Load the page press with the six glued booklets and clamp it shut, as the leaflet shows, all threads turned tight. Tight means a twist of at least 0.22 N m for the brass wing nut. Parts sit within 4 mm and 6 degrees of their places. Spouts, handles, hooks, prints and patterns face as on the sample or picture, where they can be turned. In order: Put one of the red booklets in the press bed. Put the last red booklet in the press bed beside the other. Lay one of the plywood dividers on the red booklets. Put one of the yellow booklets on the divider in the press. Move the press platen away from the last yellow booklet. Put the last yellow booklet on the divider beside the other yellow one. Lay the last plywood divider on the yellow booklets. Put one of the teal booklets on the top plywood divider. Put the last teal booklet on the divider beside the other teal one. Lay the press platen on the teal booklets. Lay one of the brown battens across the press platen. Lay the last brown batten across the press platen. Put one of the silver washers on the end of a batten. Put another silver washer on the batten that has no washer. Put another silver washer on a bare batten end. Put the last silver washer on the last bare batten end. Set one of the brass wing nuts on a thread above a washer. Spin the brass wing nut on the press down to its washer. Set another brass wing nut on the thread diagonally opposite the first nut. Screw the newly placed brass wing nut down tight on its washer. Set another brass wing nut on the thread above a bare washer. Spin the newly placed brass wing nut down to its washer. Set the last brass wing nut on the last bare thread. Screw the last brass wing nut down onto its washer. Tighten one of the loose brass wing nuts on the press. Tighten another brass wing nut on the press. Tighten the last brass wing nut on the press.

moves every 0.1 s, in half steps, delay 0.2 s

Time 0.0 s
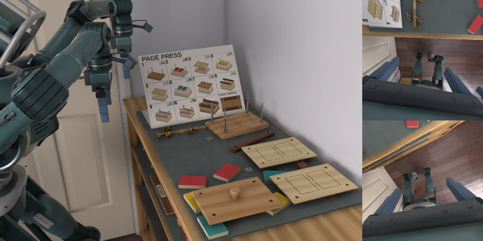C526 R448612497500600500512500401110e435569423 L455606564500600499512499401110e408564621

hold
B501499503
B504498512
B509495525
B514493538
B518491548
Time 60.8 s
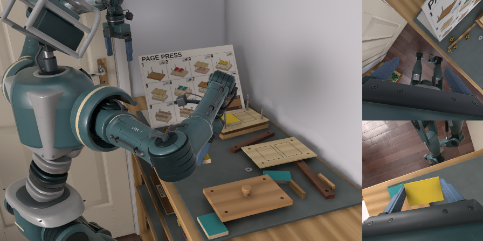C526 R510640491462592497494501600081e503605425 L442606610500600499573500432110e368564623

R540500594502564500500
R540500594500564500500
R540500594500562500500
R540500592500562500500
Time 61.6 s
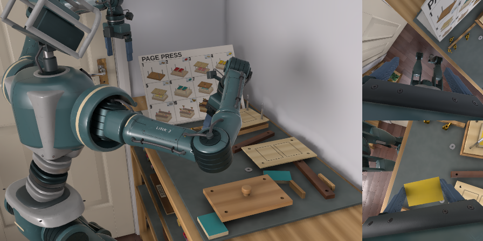C526 R527640532475593528577502564081e522615448 L442606610500600499573500432110e368564623

R544500588500562500500
R544500588500562500500
R544500588500562500500
R544500588500562498500
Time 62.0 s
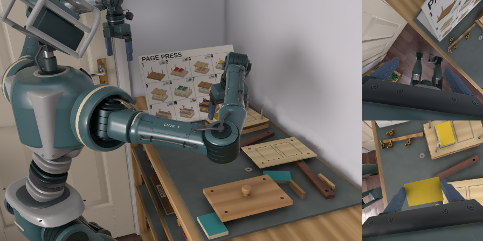C526 R537640551491593536598501522081e527617463 L442606610500600499573500432110e368564623

R544500586500564498500
R544500586500564500500
R544500584500562500500e502488588
R544500584500562498500e496482592
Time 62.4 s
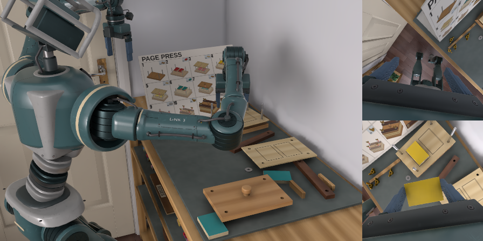C526 R546640570508593536597501475081e530617482 L442606610500600499573500432110e368564623

R544500582500562498500e490478600
R542504582500562500500
R542508580500562500500
R538524572498556498500
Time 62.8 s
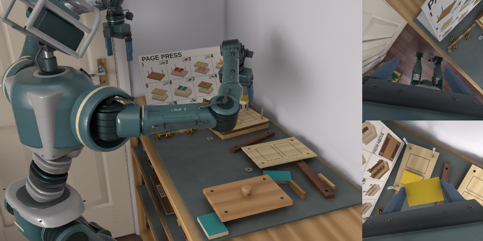C526 R554640587522593529579501439081e528613504 L442606610500600499573500432110e368565623

R532544560498548498500
R524560542500532498500
R514566522500518498500
R508558506500508498500
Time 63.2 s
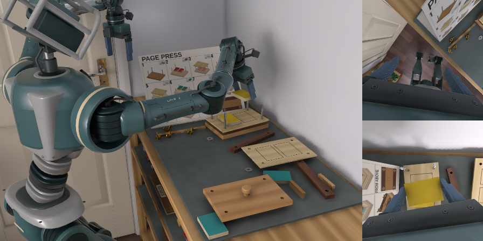C526 R562648603532593517548500412081e519612523 L442606611500600499573499432110e368565623

R504542502
R502522500
R500508498
R500502498
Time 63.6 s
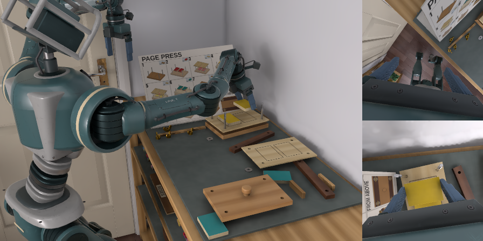C526 R563658604533593516545499411081e518617525 L442606610500600499573500432110e368565623

hold
hold
hold
R500510502500502500500
R500524502
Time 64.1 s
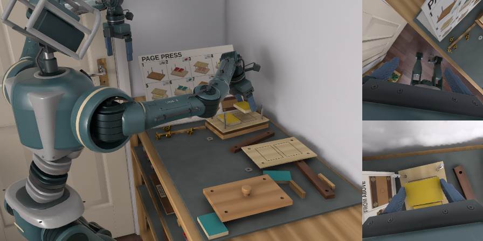C526 R563658603533593516545499411081e518617525 L442606610500600499573499432110e368565623

R498536502500502498500
R498538502500502498500
R500530502
R500520502500500500510
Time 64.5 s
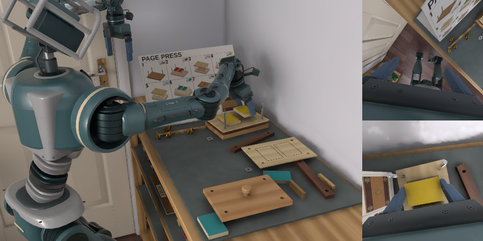C526 R562665604534593516543499410081e518620525 L442606610500600499573499432110e368565623

R500510500500500500509
hold
hold
hold
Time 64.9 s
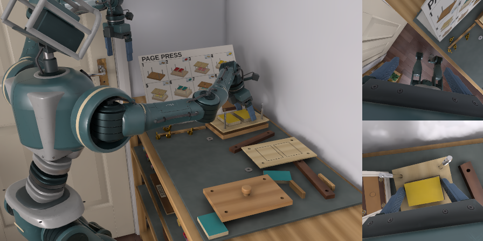C526 R562668604534593515543499410090e518622525 L442606610500600499573499432110e368565623

hold
R500482500
R500462500
R498442496498498498500
R498430486494494494480
R498426468490488488500
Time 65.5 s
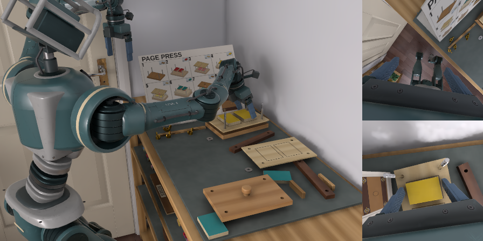C526 R562660604535593515544498410090e518619525 L442606610500600499573499432110e368565623

R496434448484482480500e530472448
R492452424476474472500
R490472406470468464500
R488486398470466462500
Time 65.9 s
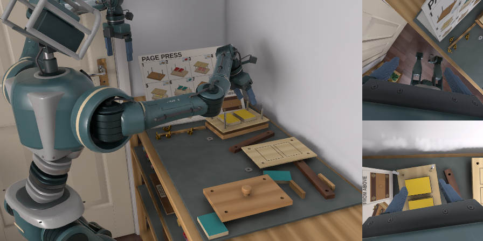C526 R562647595544589511552485416070e524613514 L442606610500600499573499432110e368565623

R488494398468464462500
R488496398466464460500
R488496400468464460500
R488494402468464460500e504492396
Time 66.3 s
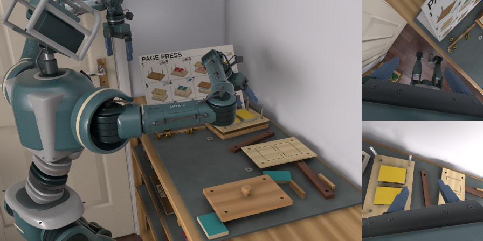C526 R559644573566575507562451439070e530613493 L442606610500600499573499432110e369565623

R488494400468464460500e494490396
R486494402468464460500
R486498404466464462500
R486506406468466462500
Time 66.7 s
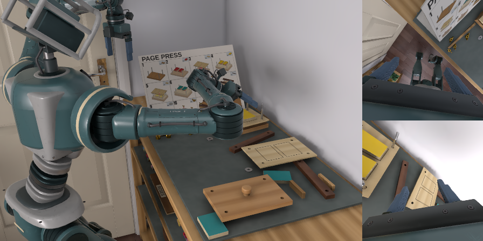C526 R556643552583554513555422470070e529612469 L442606610500600499573499432110e368565623

R484520412470468464500
R486538430476474470500
R490556452484482478500
R494568474490488488500
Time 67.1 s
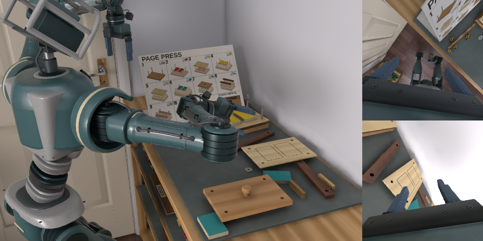C526 R553646531591532526532405504070e520615444 L442606610500600499573499432110e368565623

R498570486494494494500
R500556494
R500540500
R500522502
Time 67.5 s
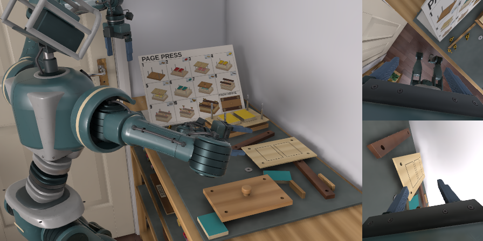C526 R552659527591528530526404511070e518617442 L442606610500600499573499432110e368565623

R502510500
hold
R500500500
hold
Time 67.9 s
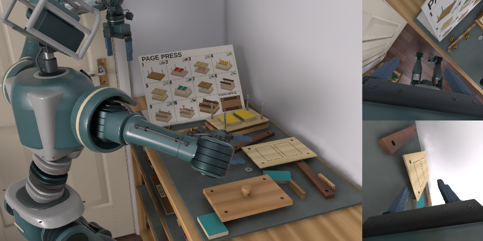C526 R552663527591528530526404510070e519618443 L442606610500600499573499432110e368565623

hold
R510500502502500500500
R520502504
R526506508502500500500
R528506508
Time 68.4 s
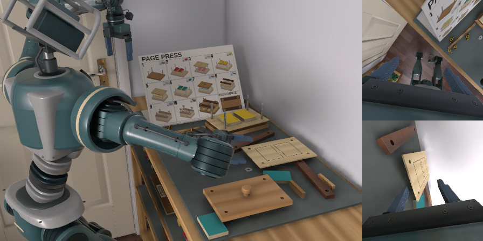C526 R554664527591528530526404509070e519618443 L442606610500600499573499432110e368565623

R528508508
R526508508
R522506508
R518504506500500502460
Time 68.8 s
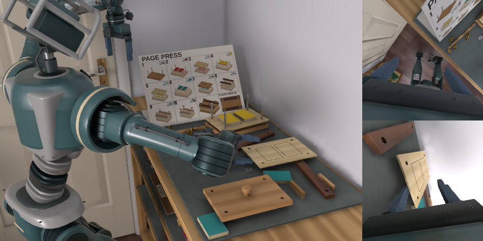C526 R560665529591528530526404509070e520619445 L442606610500600499573499432110e368565623

R510500504500500502460
R504498500500500500460
R500498500500500500460
R500500500500500500460
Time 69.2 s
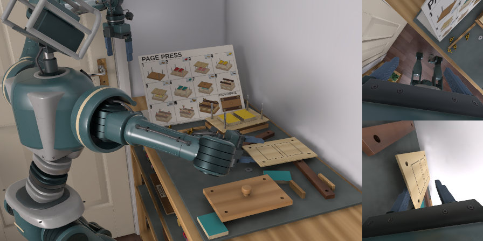C526 R562665530591528530527404509046e520619445 L442606610500600499573499432110e368565623

R500500500500500500460
R500500500500500500467
hold
hold
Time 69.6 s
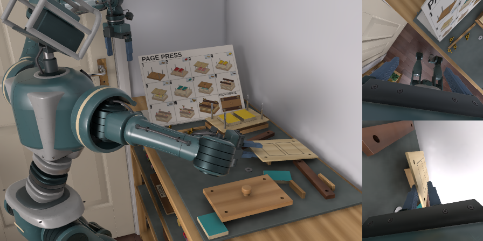C526 R562665530591528530527404509010e520619445 L442606610500600499573499432110e368565623

hold
hold
hold
R498502500502500496500
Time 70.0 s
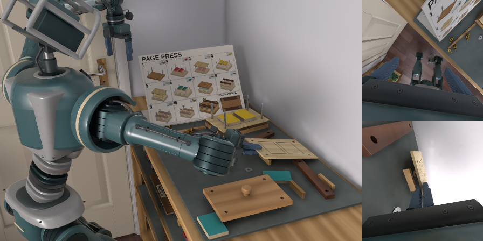C526 R563665530592526530525404508005e520619445 L442606610500600499573499432110e368565623

R498494500504500490500
R498470498502500492500
R498442500
R498426502
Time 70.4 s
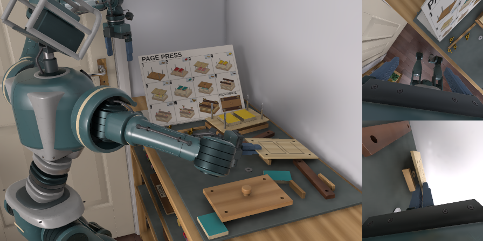C526 R562662530593522531521402507005e520619445 L442606610500600499573500432110e368565623

R496422510502500496500
R486432528502498494500e510486510
R476444548502496494500e522490538
R468466566504496494500e534496566
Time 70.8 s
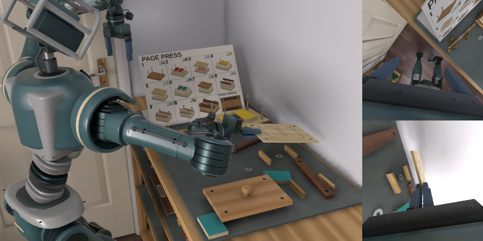C526 R560645534593519532518402506005e519616444 L442606610500600499573500432110e368565623

R462486576504496492500e538508582
R460496580504494492500e534510592
R460498582502494492500e528514594
R460496580502494492500e520514596
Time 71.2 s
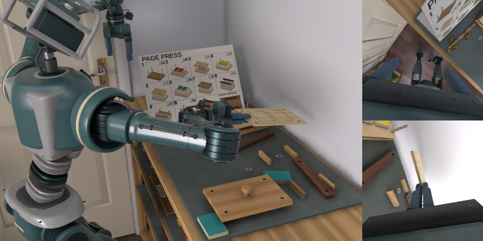C526 R552642550593514535513401505005e527616460 L442606610500600499573500432110e368565623

R460498580504494492500e514514594
R460496580504494492500e508512592
R460498580504494492500e502512590
R460498580504494492500
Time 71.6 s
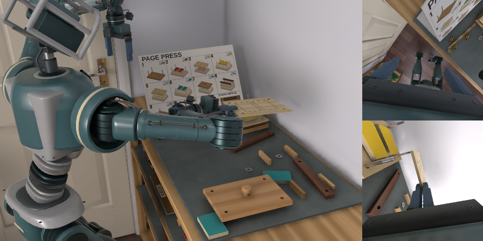C526 R544642566592509539508400503005e530619481 L442606610500600499573500432110e368565623

R460500578502494492500
R462506570502494494500
R470516558502494496500
R482526536502496496500
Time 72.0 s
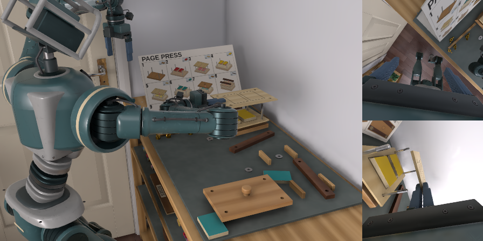C526 R536642582591503542503400501005e528622499 L442606610500600499573500432110e368565623

R492530514e492514520
R498520502e498504506
hold
hold
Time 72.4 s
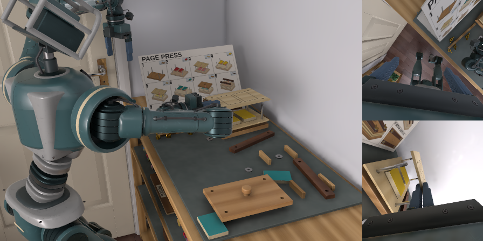C526 R533648587590501544501400501005e526625504 L442606610500600499573500432110e368565623

R500500500
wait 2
R500508500
R500516500502500496500
R500516500
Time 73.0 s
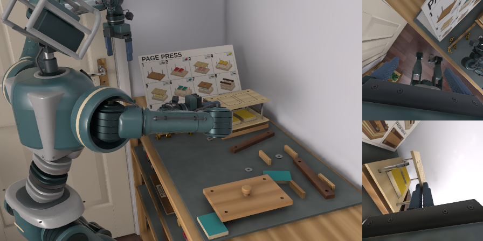C526 R533649587590501544501400500005e526626504 L442606610500600499573499432110e368565623

R500512500
R500512500
R500514500500502500500
R500520500498502502500
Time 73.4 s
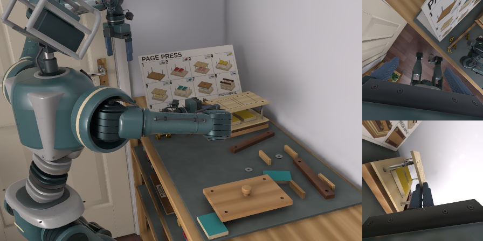C526 R533652587590500544500400500005e526628505 L442606610500600499573499432110e368565623

R500528500498500504500
R500534500
R500534500498500504500
R500528500e498504504
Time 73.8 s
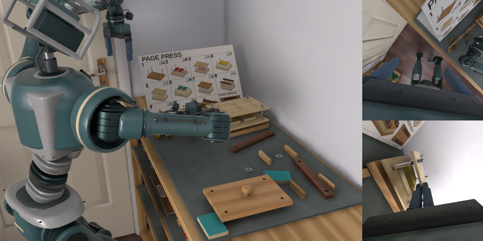C526 R533657587590502543502400501005e525631505 L442606610500600499573499432110e368565623

R500520500500500502500
R500510500
R500504500
R500500500500500500500
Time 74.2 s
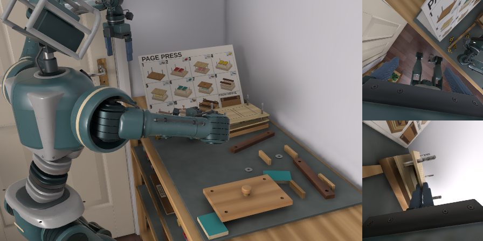C526 R533662587590505543504400502005e524632506 L442606610500600499573499432110e368565623

hold
R500498500500500500510
R500498500500500500509
hold
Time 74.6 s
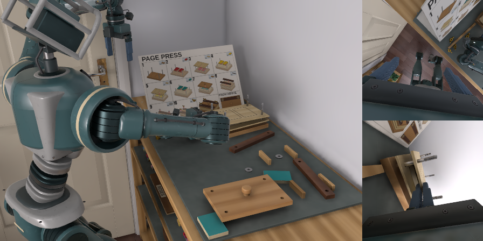C526 R533662587590505543505400502005e524632506 L442606610500600499573499432110e368565623

hold
R498500500500500500513
R496500498498500504500
R490500494496500506500
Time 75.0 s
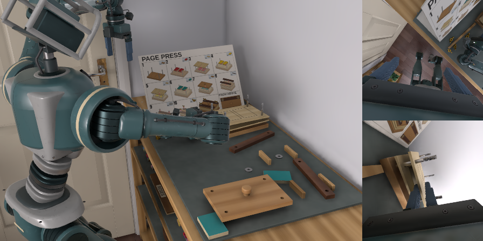C526 R533662587590506543505400502020e524632506 L442606610500600499573499432110e368565623

R482500492498500504500
R476500490
R478500490
R482500492
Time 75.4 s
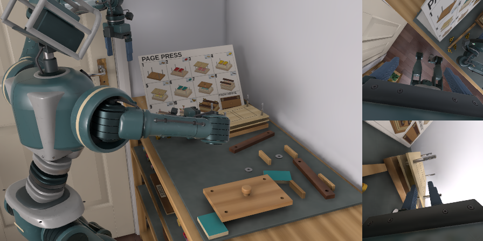C526 R530662586590509543508400504027e524632506 L442606610500600499573499432110e368565623

R490500494
hold
hold
hold
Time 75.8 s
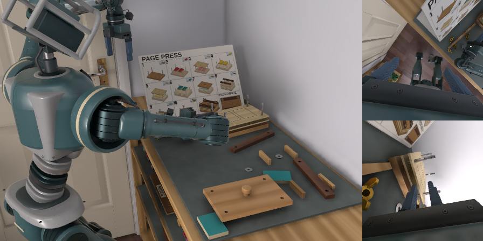C526 R527662584590508543508400504027e524633506 L442606610500600499573499432110e368565623

R496486498
R492470494500500502540
R494458482500500508540
R502458466500500514540
R526476444500502528540e522470428
